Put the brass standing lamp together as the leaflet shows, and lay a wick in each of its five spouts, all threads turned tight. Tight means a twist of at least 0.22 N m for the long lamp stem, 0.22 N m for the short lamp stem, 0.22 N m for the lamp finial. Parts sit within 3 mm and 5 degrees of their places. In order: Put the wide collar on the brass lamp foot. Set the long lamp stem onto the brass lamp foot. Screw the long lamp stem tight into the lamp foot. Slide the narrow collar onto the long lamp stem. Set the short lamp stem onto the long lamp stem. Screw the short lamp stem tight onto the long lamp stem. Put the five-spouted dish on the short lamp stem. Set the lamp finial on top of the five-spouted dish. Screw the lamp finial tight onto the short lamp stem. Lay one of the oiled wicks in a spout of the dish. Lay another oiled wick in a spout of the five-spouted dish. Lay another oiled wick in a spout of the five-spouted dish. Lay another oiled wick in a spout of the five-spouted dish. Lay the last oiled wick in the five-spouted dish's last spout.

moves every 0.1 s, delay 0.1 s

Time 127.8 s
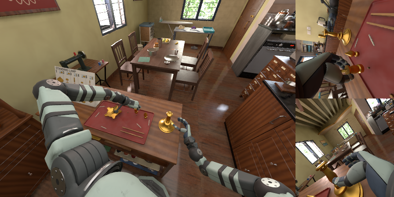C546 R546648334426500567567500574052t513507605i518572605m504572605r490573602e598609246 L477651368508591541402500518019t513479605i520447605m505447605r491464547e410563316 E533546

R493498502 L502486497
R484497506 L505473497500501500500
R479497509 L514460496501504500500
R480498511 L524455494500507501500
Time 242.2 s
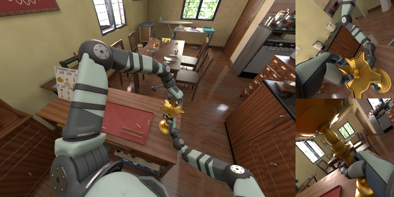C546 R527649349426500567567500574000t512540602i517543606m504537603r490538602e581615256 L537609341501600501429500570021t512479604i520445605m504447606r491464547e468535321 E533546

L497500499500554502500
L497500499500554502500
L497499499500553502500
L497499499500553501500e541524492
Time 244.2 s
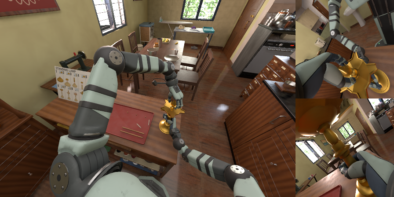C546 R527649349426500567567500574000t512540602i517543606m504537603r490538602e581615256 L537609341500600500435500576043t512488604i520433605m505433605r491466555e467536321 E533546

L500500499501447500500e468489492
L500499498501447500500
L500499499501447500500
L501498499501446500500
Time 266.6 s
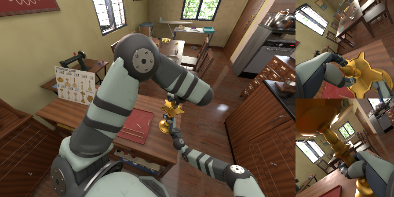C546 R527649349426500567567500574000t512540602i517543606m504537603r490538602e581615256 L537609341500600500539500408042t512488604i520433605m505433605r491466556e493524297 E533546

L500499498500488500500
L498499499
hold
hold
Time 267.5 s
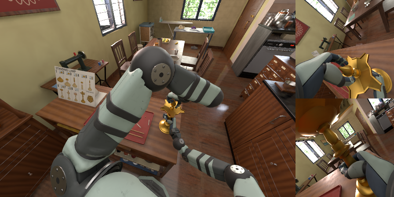C546 R527649349426500567567500574000t512540602i517543606m504537603r490538602e581615256 L537610341500600500556500417035t512485605i520437605m505437605r491466556e501528295 E533546

Lt500496500i500505500m500505500
Lt500496500i500505500m500505500
Lt501500500i500505500m500505500
Lt500501500i500505500m500505500
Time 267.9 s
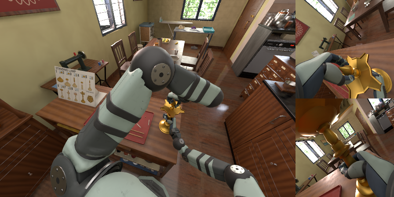C546 R527649349426500567567500574000t512540602i517543606m504537603r490538602e581615256 L537610341500600500556500417026t512482605i520442606m505443606r491466556e501528295 E533546

Lt501494499i500503499m500503499
Lt501481495i499507498m499507497r500500498
Lt503470490i498512496m499511495
Lt503469488i498514495m499513494r500500497
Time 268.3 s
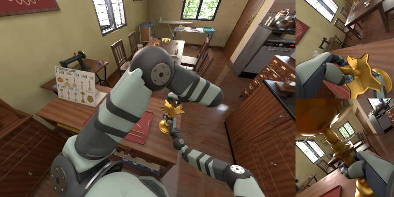C546 R527649349426500567567500574000t512540602i517543606m504537603r490538602e581615256 L537610341500600500556500417023t512480604i520444605m505445605r491466555e501528295 E533546

L499499500500512500500t504469488i498516495m500514494
L498499500500534500500r500500498
L498499500500550500500m500514494r500500498
L498499499499555499500r500500498
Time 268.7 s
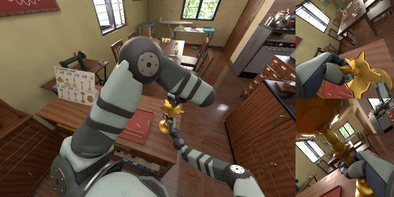C546 R527649349426500567567500574000t512540602i517543606m504537603r490538602e581615256 L537610341500600500517500401021t513479604i520444605m505446605r491466552e490522297 E533546

L499500499499556500500
L499501499499556500500t502470488i498516494r500499498
L500501498499555500500
L500501498499556500500
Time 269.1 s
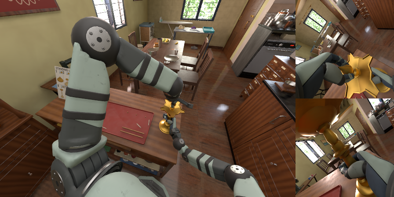C546 R527649349426500567567500574000t512540602i517543606m504537603r490538602e581615256 L537610341500600500449500414021t514478604i520444605m505446605r491466550e473519303 E533546

L500501497499556500500t501471488r500499498
L500501497499557500500
L500501497499557500500
L499501497499557500500
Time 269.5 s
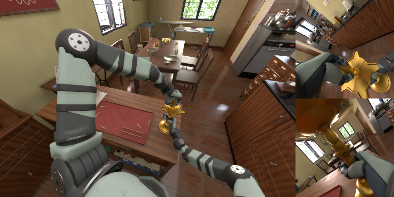C546 R527649349426500567567500574000t512540602i517543606m504537603r490538602e582615256 L538609341500600500402500478021t513478604i519444605m505446605r491464548e456525313 E533546

L499501497499551500500
L499501497500542500500
L499501497500535501500
L499501497500533501500
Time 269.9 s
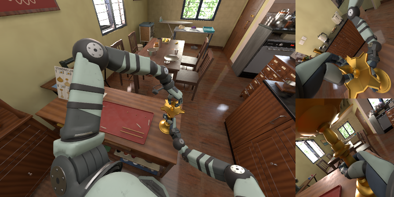C546 R527649348426500567567500574000t512540602i517543606m504537603r490538602e581615256 L537609341501600500413500549021t513478604i519444605m505446605r491464547e461532319 E533546

L499501498499532501500
L499501498499532501500t499471488r500499499
L498501497500525501500
L498501497500513501500
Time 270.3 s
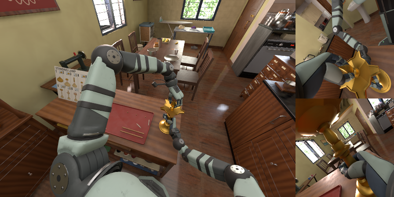C546 R527649348426500567567500574000t512540602i517543606m504537603r490538602e581615256 L537609341501600500441500581020t516478604i519444605m504447605r491464547e469537321 E533546

hold
Lt496471488i499517494
hold
Lt497485496i499509498m501506498
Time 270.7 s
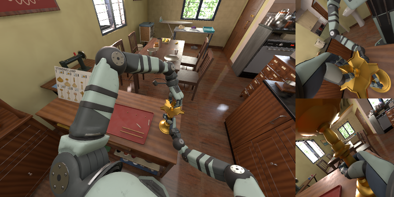C546 R527649348426500567567500574000t512540602i517543606m504537603r490538602e581615256 L537610341501600500444500583020t516478604i520444605m504447605r491463546e470537321 E533546

Lt501500500i499500500m500501500
Lt500501500i499499500m500499500
hold
Lt500500499i500499500m500499500
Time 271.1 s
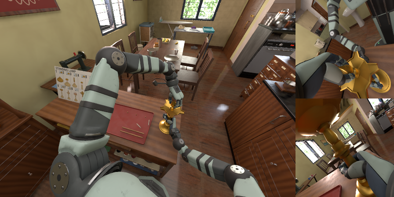C546 R527649349426500567567500574000t512540602i517543606m504537603r490538602e581615256 L537610341500600500444500583024t516480604i519442605m504444605r491463546e471537321 E533546

Lt500501500i500499500
Lt500505500i500495500m500496499
Lt498508500i500492500m501490499r500501504
Lm501488499r500503505
Lt497505500m501493500r500502506
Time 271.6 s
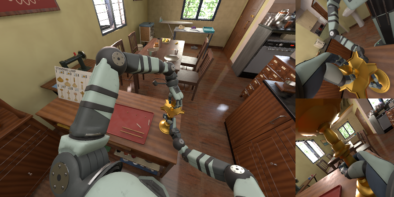C546 R527649349426500567567500574000t512540602i517543606m504537603r490538602e581615256 L537610341500600500444500583036t515485604i519436606m504437605r491464548e471537321 E533546

Li501499500r500501505
Lm500501501r500500504
hold
hold
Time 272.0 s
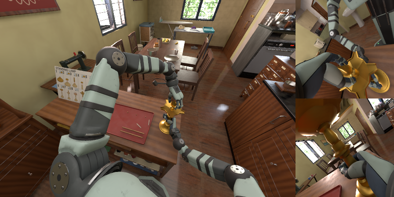C546 R527649349426500567567500574000t512540602i517543606m504537603r490538602e581615256 L537610341500600500444500583043t513488604i520434606m505433605r491466554e471537322 E533546

Lt500499500
hold
L500499498
hold
L500499498
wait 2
L501497498
L502496498t500498500i500502500m500502500
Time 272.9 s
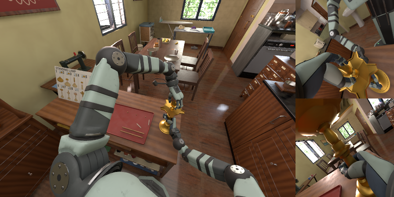C546 R527649349426500567567500574000t512540602i517543606m504537603r490538602e581615256 L537610341500600500444500583042t513488604i520434606m505433605r491466555e471537321 E533546

Lt500495500i500505500m500505500
Li500506500
L500499499t500496500i500506500m500505500
Lt500496500i500506500m500505500
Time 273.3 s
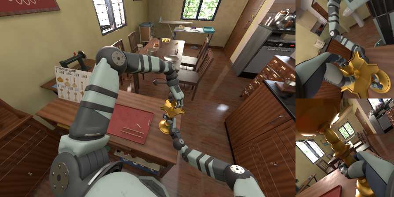C546 R527649349426500567567500574000t512540602i517543606m504537603r490538602e581615256 L538609341500600500444500583032t513483604i520440606m505438605r491466555e471537321 E533546

Li500506500m500505500
Lt499497500i500506500m500505500
Lt499501500i500501500m500505500
Lt499500500i499502499m500501500
Lt501488498i498508498m500505498r500500499
Lt502477494i498513496m500509496r500500497
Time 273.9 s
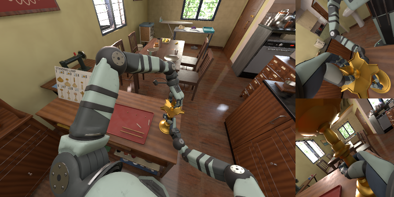C546 R527649349426500567567500574000t512540602i517543606m504537603r490538602e581615256 L538609341500600500444500583026t513483604i520443606m505444606r491466555e471537321 E533546

Lt502477493i498514496m500510496
L500499499500502500500t502477493i498515496m500511496
L500499498500509500500r500500498
L501499498500516500500r500500498
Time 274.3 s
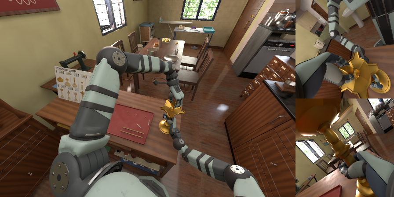C546 R527649349426500567567500574000t512540602i517543606m504537603r490538602e581615256 L538609341500600500449500586022t513480604i520445606m505445605r491466552e472538321 E533546

L500499499500519500500t502476492i498515495m500511495r500500498
L500499499500520500500t501473490i498516494m500512495r500499498
L499499498500520500500t499470488i497518493m500513494r500499498
L499499498500521500500t498469487i497519493r500499498
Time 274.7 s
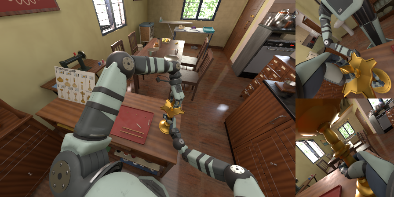C546 R527649349426500567567500574000t512540602i517543606m504537603r490538602e581615256 L538609341500600500471500596021t518479604i520444606m505447605r491465550e477541322 E533546

L499499498500521500500t496469487r500499498
L499499498500519500500t494470487
L498499498500512500500
hold
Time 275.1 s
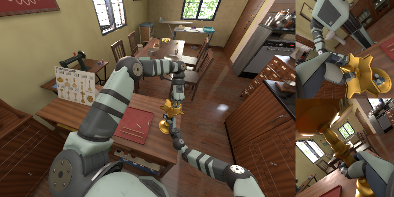C546 R527649349426500567567500574000t512540602i517543606m504537603r490538602e581615256 L538609341500600500498500600020t520479604i519444606m505448605r491464547e483544321 E533546

L498499499t492470488
hold
Lt497477492i499515495m500508496
Lt497492498i500505499m500503499
Lt500501500i500499500m500499500
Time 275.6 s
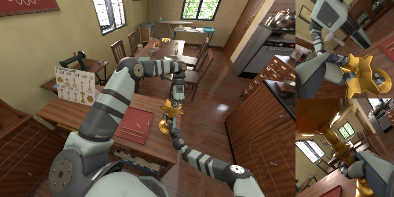C546 R527649349426500567567500574000t512540602i517543606m504537603r490538602e581615256 L538609341500600500499500600020t520479604i520444606m505448605r491464547e484545321 E533546

L498499499500501501500
Lt499501500i499500500m500499500
Li499500500
Lt500503500i500498500m500498500
Lt497506500i500493499m501493499r500501502
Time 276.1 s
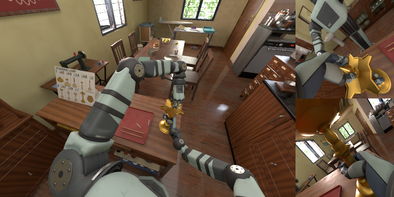C546 R527649349426500567567500574000t512540602i517543606m504537603r490538602e581615256 L538609341499600500500500600025t520481604i519441606m505445605r491464547e485545321 E533546

Lt495508500i500490499m501488499r500501504
Lt494506500i501493499m501489500r500501504
Lt496502500m500495500r500501505
Lt497500500i501500500r500501504
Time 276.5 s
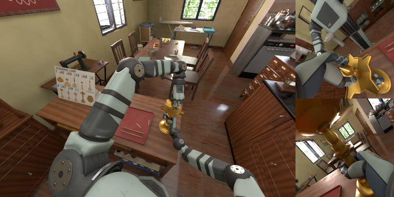C546 R527649349426500567567500574000t512540602i517543606m504537603r490538602e581615256 L538609341499600500500500600043t515488604i520433605m506433605r491466552e485545321 E533546

Li500501500m500501500
Lr500500502
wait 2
L499499498
L499499497t500498500i500502500m500501500
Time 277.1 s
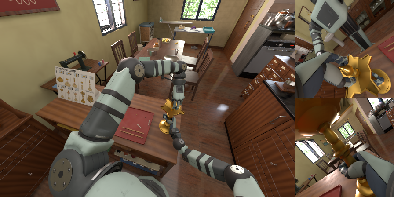C546 R527649349426500567567500574000t512540602i517543606m504537603r490538602e581615256 L538609341499600500500500600042t513488604i520433605m506434605r491466555e485545321 E533546

Lt500495500i500505500m500504500
hold
Lt499496500i500505500m500504500
Lt499496500i500505500m500504500
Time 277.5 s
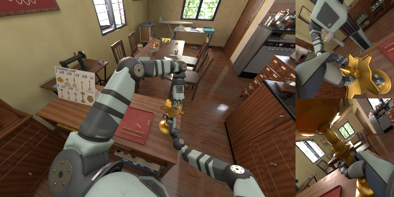C546 R527649349426500567567500574000t512540602i517543606m504537603r490538602e581615256 L537609341499600500500500600034t513484604i520438605m506437605r491466556e485545321 E533546

Li500505500m500504500
Lt500496500i500505500m500504500
Lt500501500i500505500m500504500
Li500501500m500504501
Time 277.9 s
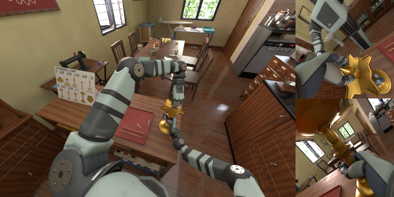C546 R527649349426500567567500574000t512540602i517543606m504537603r490538602e581615256 L537609341499600500500500600027t512482605i520443606m505442605r491466556e485545321 E533546

Lm500504501
Li500499500m500505500
Lt501493499i500504499m500503498
Lt502481495i499510497m499508496r500500498
Lt503472491i498515495m499512494
L499499499501502500500t502478493i498512496m499511495r500500497
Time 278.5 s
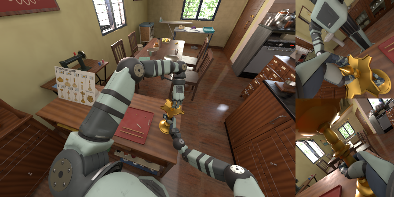C546 R527649349426500567567500574000t512540602i517543606m504537603r490538602e581615256 L537609341499600500500500600022t513480604i520445605m505446605r491466554e485545321 E533546

L499499498501508499500
L500498498500515500500t502479494r500500498
L500499498500520500500t502477493i498513496m500511496r500500498
L500499499500521500500t500474491i498515495m500512495r500500498e517509495
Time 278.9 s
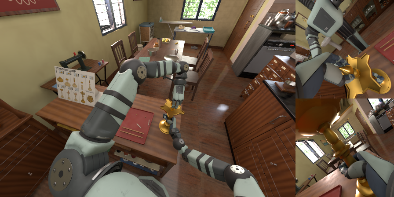C546 R527649349426500567567500574000t512540602i517543606m504537603r490538602e581615256 L537609340500600500515500599022t515480604i520445605m504447605r491466552e487546321 E533546

L499499499500521500500t499471489i498517495m500512495r500500498
L499499499500520500500t497470488i498518494m501513494r500499498
L499499499500521500500m501513494r500499498
L499499498500519500500t494472488r500499498
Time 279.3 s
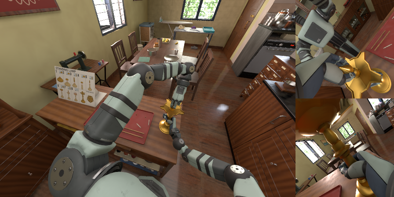C546 R527649349426500567567500574000t512540602i517543606m504537603r490538602e581615256 L537610341500600500543500590020t519478604i520444606m504447605r491465549e493548318 E533546

L499499499500512501500
L498498499500505500500t492471488i498519493m500511495r500499499
hold
L498498500501501500500
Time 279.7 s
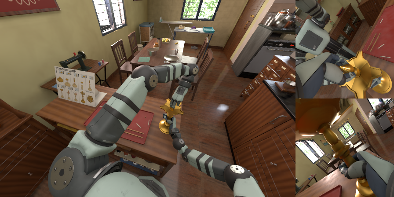C546 R527649349426500567567500574000t512540602i517543606m504537603r490538602e581615256 L537610340500600499556500583019t519478604i521444606m505449604r491464547e496550317 E533546

Lt490471488m500510495
hold
Lt496478492i497514495m500507496
Lt497492498i499505499m500503499
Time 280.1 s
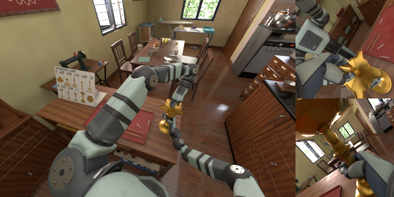C546 R527649349426500567567500574000t512540602i517543606m504537603r490538602e581615256 L537610340500600500556500583020t518478604i521444606m504449604r491464547e496550317 E533546

Lt501500500i501500500m501500500
Lt500501500i501500500m501500500
Li500499500m500499500
Lt499500500
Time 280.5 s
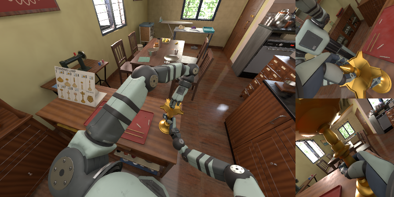C546 R527649349426500567567500574000t512540602i517543606m504537603r490538602e581615256 L537610341500600500556500583024t519481604i521442606m505446605r491464547e496550317 E533546

Lt500502500i500498500m500498500
Lt498506500i499494499m500492500r500501502
Lt496509500i499491499m501486499r500501504
Lt495506500i499493499m501487499r500501504
Lm501494500r500501505
